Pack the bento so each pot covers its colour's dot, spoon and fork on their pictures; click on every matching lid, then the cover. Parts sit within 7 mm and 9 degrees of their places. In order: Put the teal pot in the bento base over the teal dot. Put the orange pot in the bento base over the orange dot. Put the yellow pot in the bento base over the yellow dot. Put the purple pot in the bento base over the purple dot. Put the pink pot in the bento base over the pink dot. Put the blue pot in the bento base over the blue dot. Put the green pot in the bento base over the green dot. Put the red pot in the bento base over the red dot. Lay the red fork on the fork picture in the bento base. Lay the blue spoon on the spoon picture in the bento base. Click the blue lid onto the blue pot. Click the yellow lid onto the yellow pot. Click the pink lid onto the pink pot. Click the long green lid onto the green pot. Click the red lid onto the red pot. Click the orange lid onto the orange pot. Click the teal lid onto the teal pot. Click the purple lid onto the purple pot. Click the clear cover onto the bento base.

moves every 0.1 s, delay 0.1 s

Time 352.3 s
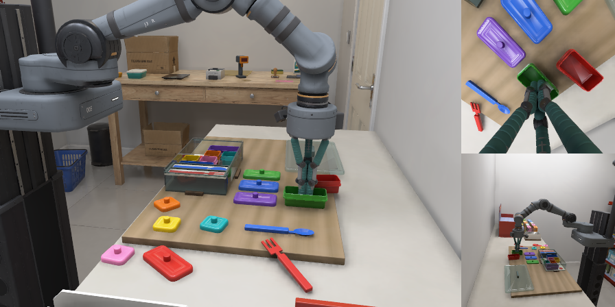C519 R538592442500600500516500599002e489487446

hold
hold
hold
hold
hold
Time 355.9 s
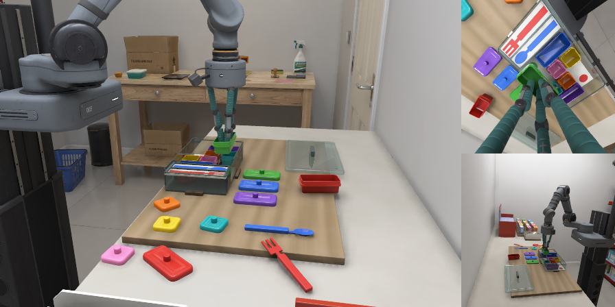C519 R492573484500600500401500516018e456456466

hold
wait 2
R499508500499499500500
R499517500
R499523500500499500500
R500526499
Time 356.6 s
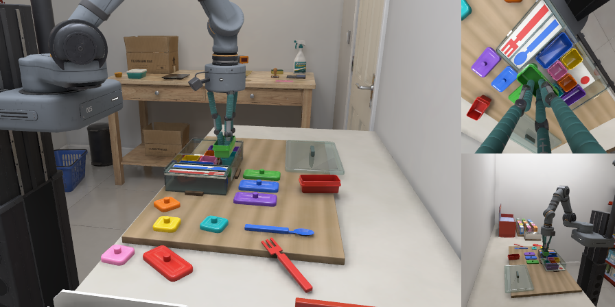C519 R492578484500600499401500516018e460459468

R500526499
R500524500
R500517500
R500511500
R500506500
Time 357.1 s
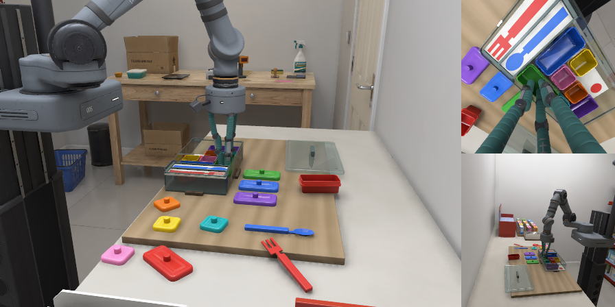C519 R492590484500600500401500515018e465465471

R500503500
hold
hold
R499501500500500500490
R499501500500500500490
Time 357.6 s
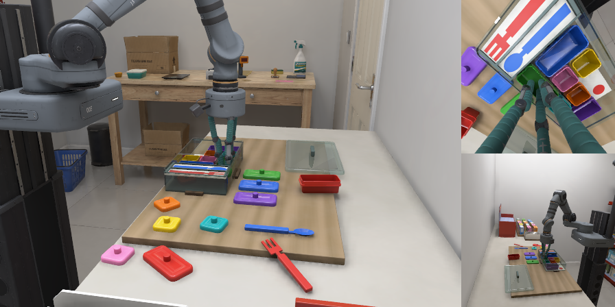C519 R492591484500600500401500515018e466466471

R500501500500500500481
hold
hold
R500499500
hold
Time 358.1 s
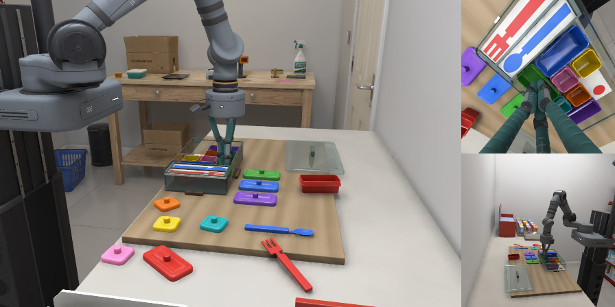C519 R492592484500600500401500515002e466467471

hold
hold
R500487500
R502474499
R512468495500503500500
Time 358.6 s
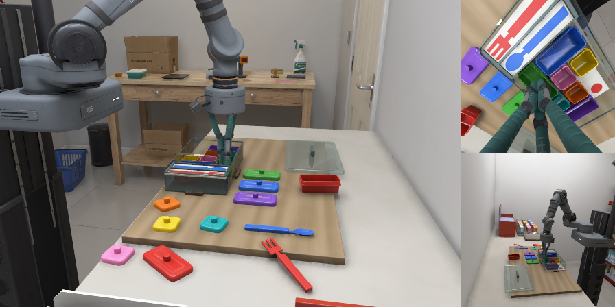C519 R492586484500600500401500515002e463463469

R525469490500506500500
R540480484500507501500
R549492481500508501500
R552501479499509500500
R552504479499509499500
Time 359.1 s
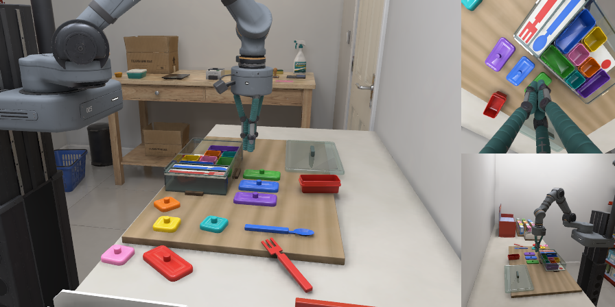C519 R513577476498600500404498529002e471465464

R552506479499509498500
R552507478500509498500
R551508479500508498500
R548508480500508499500
R540507484499507499500
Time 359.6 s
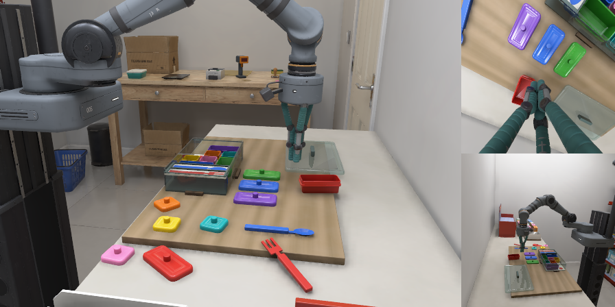C519 R540580465499600501410498544002e488481461

R529506489499505498500
R518504494499503498500
R509502496
R504501498
hold
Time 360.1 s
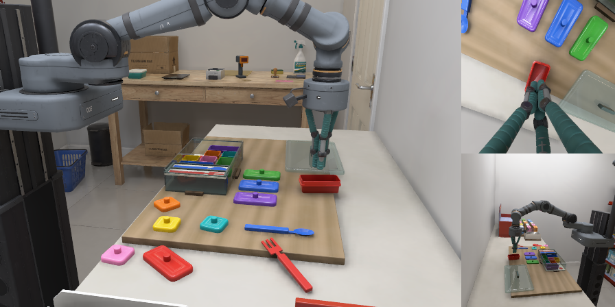C519 R549582462500600500412500548002e494489461

hold
hold
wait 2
R500507500500501500500
R501514501500502500500
R501518501
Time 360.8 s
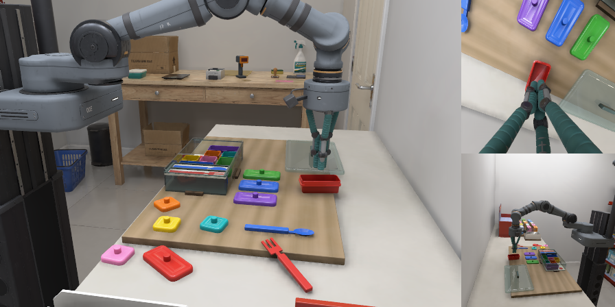C519 R549584462500600500413500549002e494491461

R501519500
R500515500
R500509500
R500505500
R500503500500500500517
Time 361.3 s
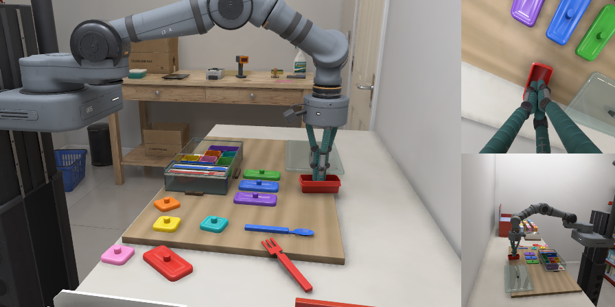C519 R550591462500600500413500550002e495495461

hold
hold
hold
hold
hold
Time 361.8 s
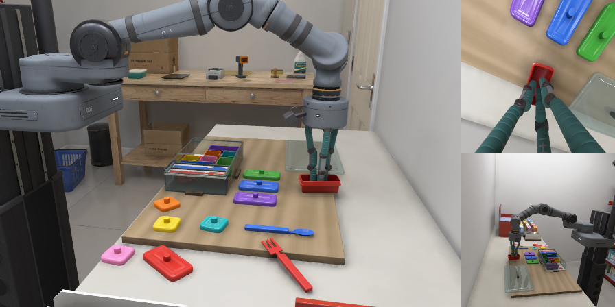C519 R550592462500600500413500550018e496495461

hold
hold
R499489501501497500500
R496477502501494500500
R488469507500489500500
R478468514500484501500e481468503
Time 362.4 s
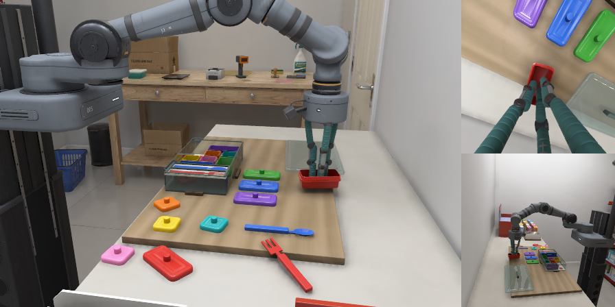C519 R549585463500600500410500544018e493488461

R470473520500482501500e476466505
R465480523500481500500e474467507
R462486525500481501500
R461490526500481501500
R461493526500481501500
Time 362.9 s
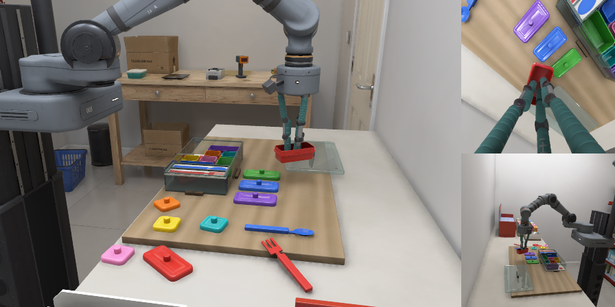C519 R531574474501600500401501511018e478470465

R461495526500482501500
R461496526500482501500
R460497526500481501500
R460498527500481501500
R460499526500481501500
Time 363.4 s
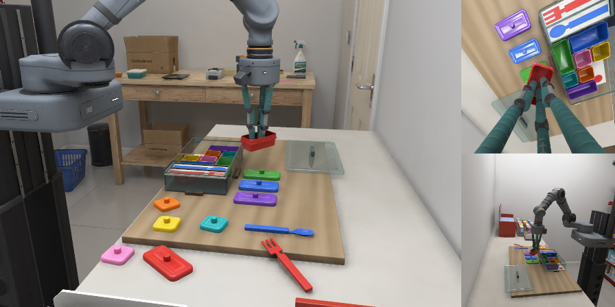C519 R509571488501600500403501475018e464461471

R461500526500482501500
R461501526500482502500
R461502526501481502500
R461502526501481501500
R462502525500482500500
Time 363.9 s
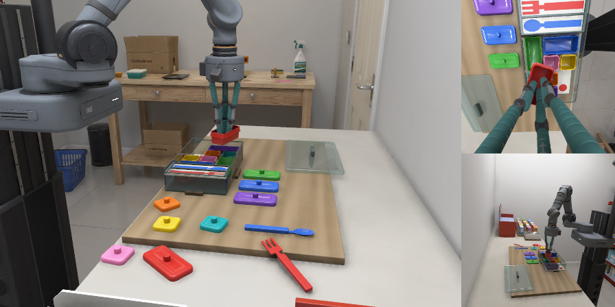C519 R487572502500600500418500443018e453455478

R464503524500483501500
R471502520500486501500
R480502513500490501500
R488501508500494501500
R493500505
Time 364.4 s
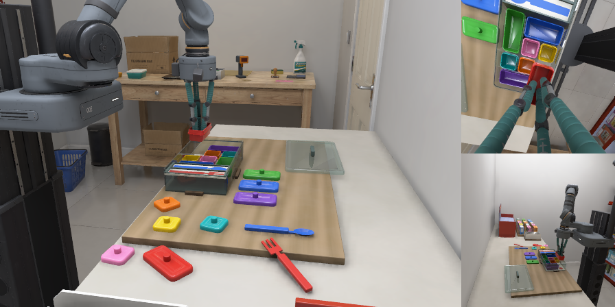C519 R471573512500600499436500423018e447454484

R497500502501499501500
hold
R501500499500500500500
hold
hold
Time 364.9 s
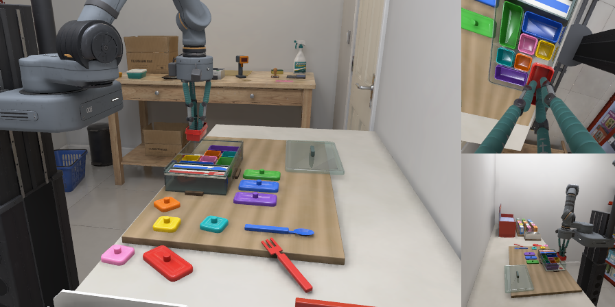C519 R470573513500600500437500422018e447454484

hold
hold
R500508500e502507501
R500516500
R500523500
R500526500
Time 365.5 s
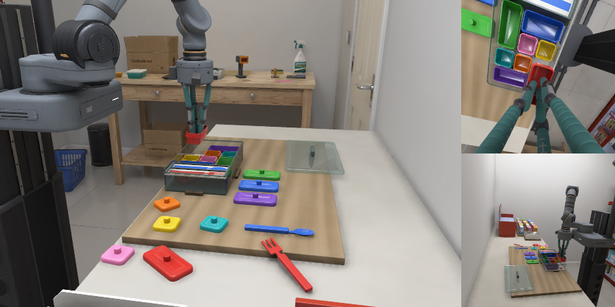C519 R470578513500600500437500422018e449458486

R500526500
R500523500
R500517500
R500511500
R500506500
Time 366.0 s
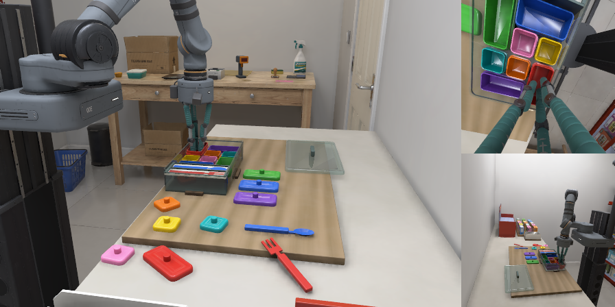C519 R470590513500600500437499422018e453465491

R500503500
hold
hold
R500501500500500500490
R500501500500500500490
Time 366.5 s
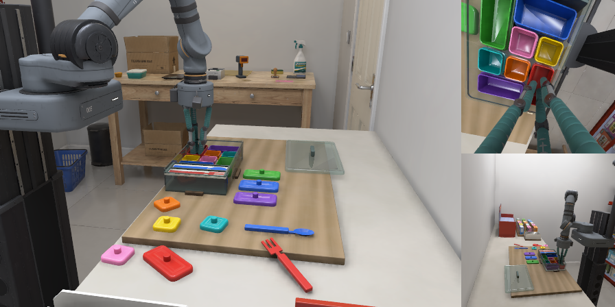C519 R470591513500600500437500422018e453465492

R500500500500500500490
R500500500500500500484
R500500500
hold
hold
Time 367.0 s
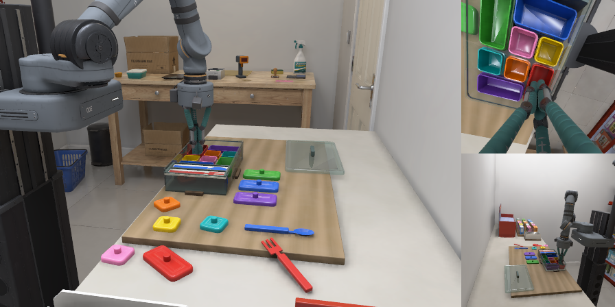C519 R470591513500600500437500422002e453465492

hold
R500487500
R501475498500501500500
R504470486501506500500
R509472472501510500531
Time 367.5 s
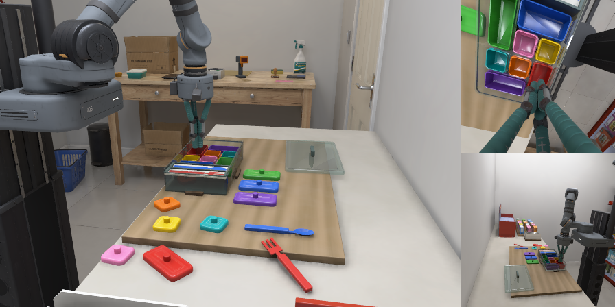C519 R471582511501600500434501425002e450459486

R514481460501513500500
R517490452502515501500
R519496450502516501500
R518499449501516500500
R518500449501516500500
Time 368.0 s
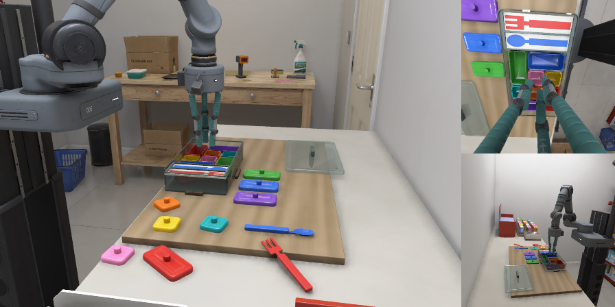C519 R480577489500600504418502443028e450455469

R518500450502516500500
R518501450502516500500
R518502449501516500500
R518503449501516500500
R519503450501516500500
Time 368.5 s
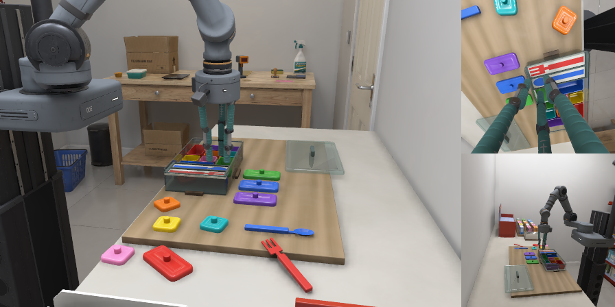C519 R491577458501600508404503474033e455457447

R518504450501515501500
R518504449501515501500
R518505450502516501500
R519505450502516500500
R519505450501516500500
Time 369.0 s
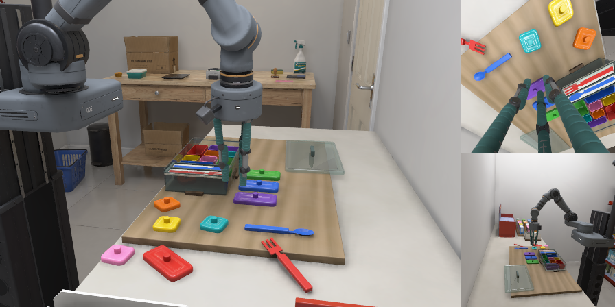C519 R502580431501599512400501503033e460464430

R518506450501516501500
R518506450502515501500
R519507450502515501500
R519508450501516501500
R518508450501516501500
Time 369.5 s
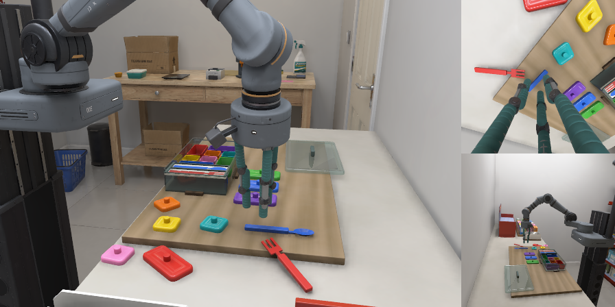C519 R512583403502599515405497533033e467478414

R518508452501515501500
R518509454501514501500
R515510463501511501500
R511509473500508500500
R507506485499505500500
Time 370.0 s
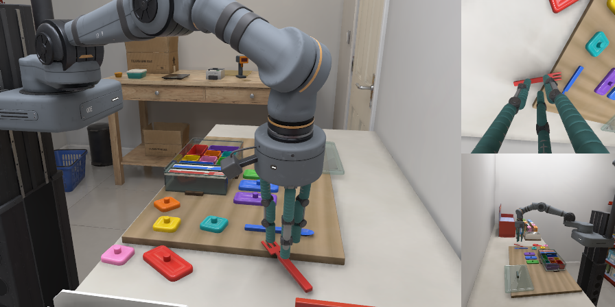C519 R520588382502598518416492553033e472499403

R504504493
R503502497500501500500
hold
hold
hold
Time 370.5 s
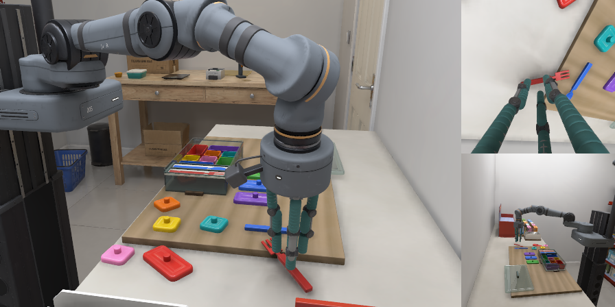C519 R521589380503598518417492555033e473505402

hold
R501509502
R501518504500500499500
R501519505
R501515503
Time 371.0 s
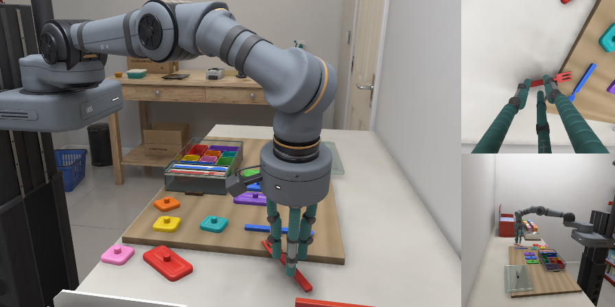C519 R521595382503598518417493555033e474506402

R500509501
R500505500
R500502500
hold
hold
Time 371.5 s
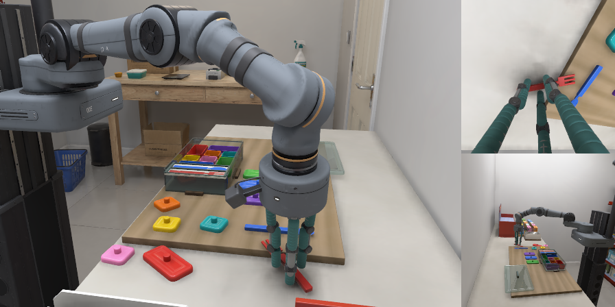C519 R521597382504598518417493555033e474507403

R500500500500500500467
hold
hold
hold
hold
hold
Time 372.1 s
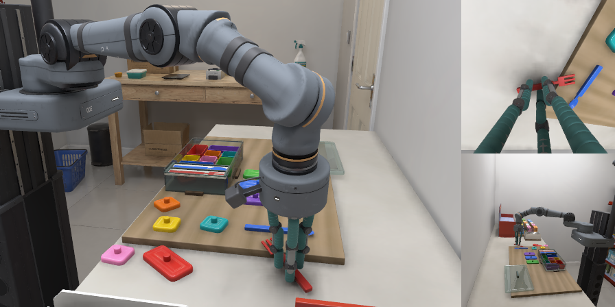C519 R521598382504598518417493555023e474507403

hold
hold
R500491500500502501500
R500481501500505501500
R497476505499511502500
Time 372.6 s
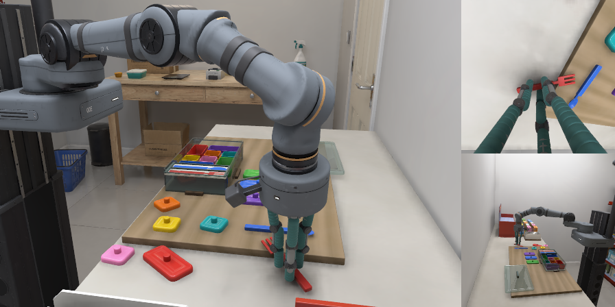C519 R522595382503598518418493557022e474504403

R493476510499515503500
R491477516499517504500
R489480519500518504500e490466510
R487484522500518504500e488468512
R485486522500518503500e489470512
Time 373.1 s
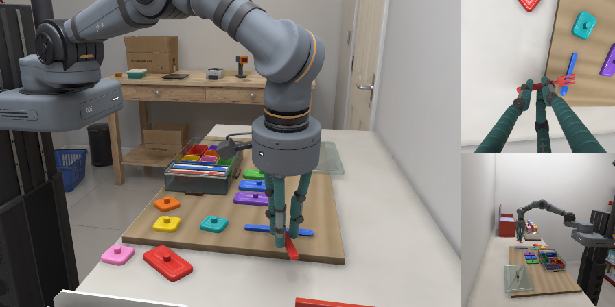C519 R517583389503599514439491579022e469484408

R485489524500518503500
R485491525500517504500
R485493526500517504500
R485494526499518503500
R484495525499518503500
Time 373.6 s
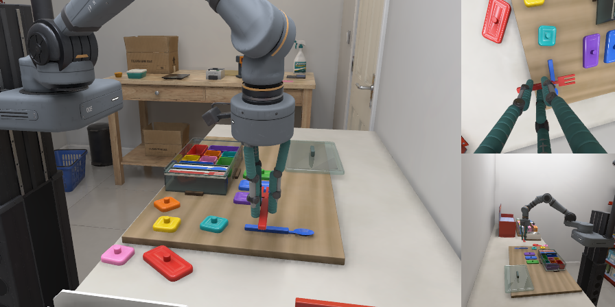C519 R510578401503599513466489593022e464472415

R484495526500518503500
R485496526500518503500
R485497526499518503500
R485497526499518503500
R485498525499518503500
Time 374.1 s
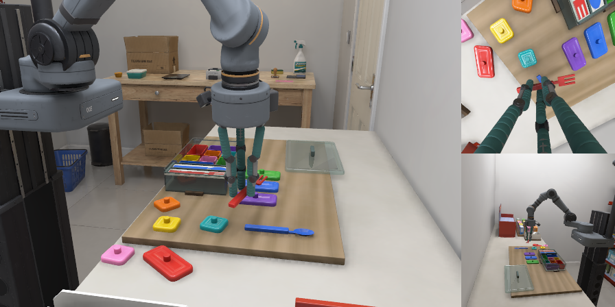C519 R500576416502600509503491600022e459461426

R485498526500518502500
R485499526500518502500
R484499525499518502500
R484500526499518502500
R485500526499518502500
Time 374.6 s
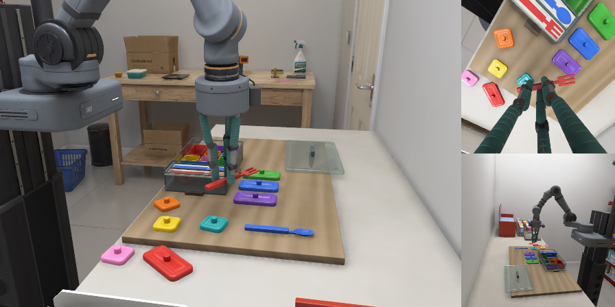C519 R492575428502600507534493594022e456455433

R485500526499519502500
R485500525499519502500
R484500526500518502500
R484501526500518502500
R485501525499518501500e495496517
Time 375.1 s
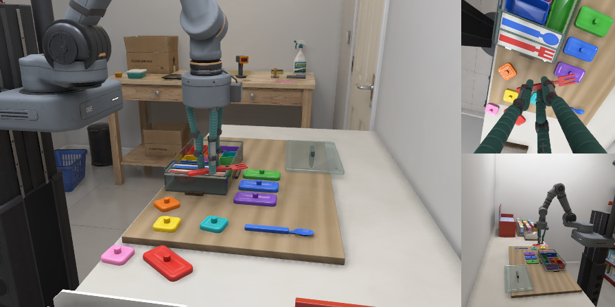C519 R483575444501600504566496575022e453450445

R485501525499518501500e493497515
R484501526499518501500e493498514
R485501524499518501500e494498514
R486502523500517501500e496499514
R489502519500514501500e496499511
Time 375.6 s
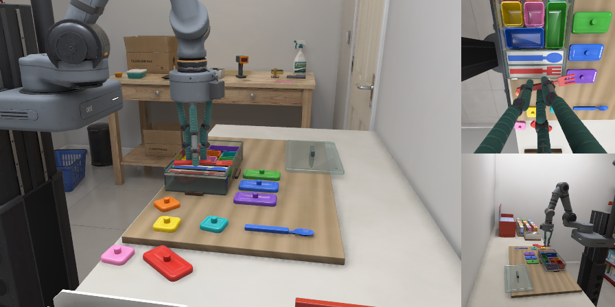C519 R475576456501600501586498552022e450449452

R492501513500510501500e497500507
R495500507500506501500e497500503
R498500504500503500500e498501501
hold
hold
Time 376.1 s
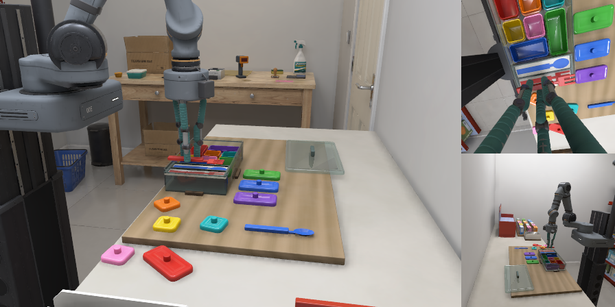C519 R471576463500600501593499537022e448449456

R500500500
hold
hold
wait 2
R500501501498500501500
R500501501495500502500
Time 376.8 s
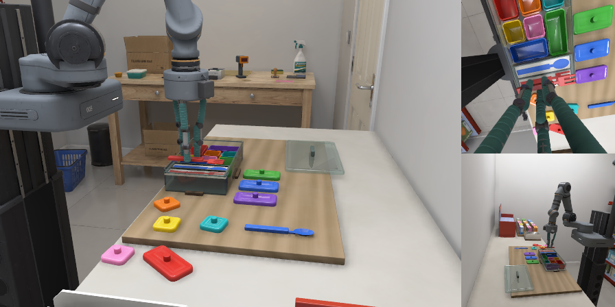C519 R471577463500600500593500536022e449449456

R500502501492500503500e507504514
R500503501490500503500
R500505501490501503500e509510517
R501507501492501503500e508510513
R500509500495500502500e509511510
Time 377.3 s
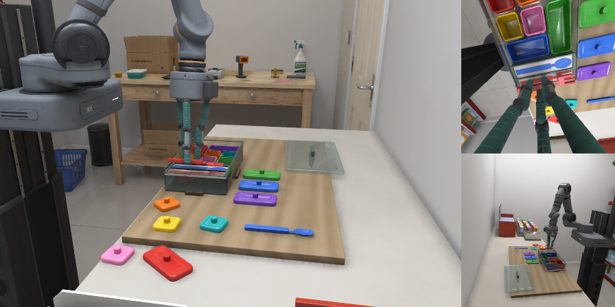C519 R471579463494598484593511535022e453453465

R499510500e506508505
R499508500e504506502
R500506499e503504500
R501504499
R502503500500500500510
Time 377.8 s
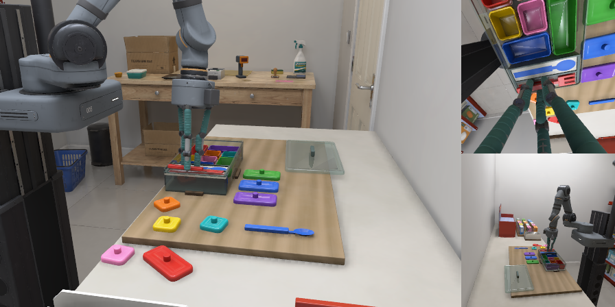C519 R471583463494598482593512535022e456456466

R501501500500500500506
hold
R501502500
hold
hold
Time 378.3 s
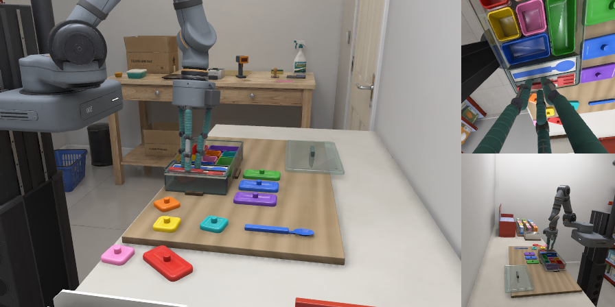C519 R471583463494598482593512535027e456456466

R502490497
R506479493501500500505
R517480480502500499500
R528489467503500499500
R535499460504501499500
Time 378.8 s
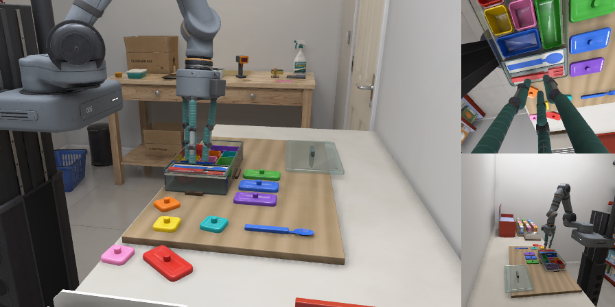C519 R478576455495599485593510535033e453453457

R537505458504501499500
R536508459504500498500
R536510459504500497500
R535511459503500497500
R536512459503500498500
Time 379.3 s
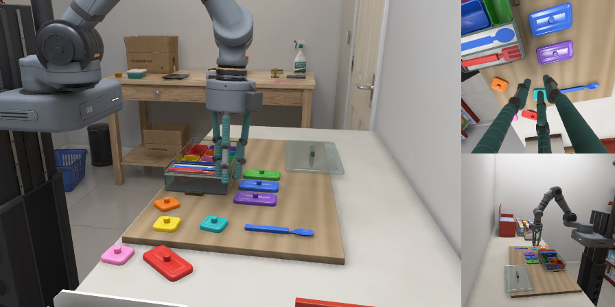C519 R498580433497600493594505535033e464461441

R535513461503500498500
R533513463503500497500
R526511470503500497500
R519508478
R513505488
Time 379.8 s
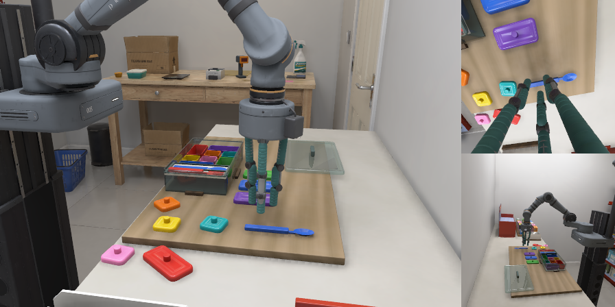C519 R513586416499600500594501535033e471471429

R508502495500500499500
R503501498
hold
hold
hold
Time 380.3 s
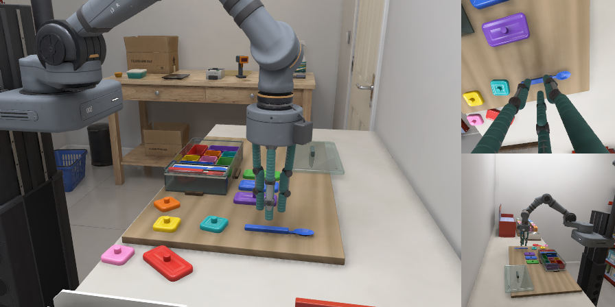C519 R516587414500600500594500535033e473475427

hold
hold
R502509500
R503518499
R503520499
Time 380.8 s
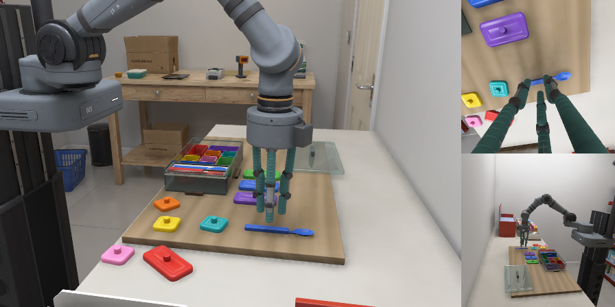C519 R516589414500600500594500535033e474476427

R501516500
R500510500
R499505500
hold
hold
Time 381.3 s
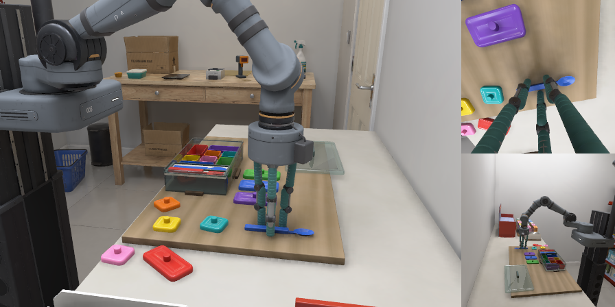C519 R517595414500600500594500535033e477481426

hold
R500500500500500500467
hold
hold
hold
hold
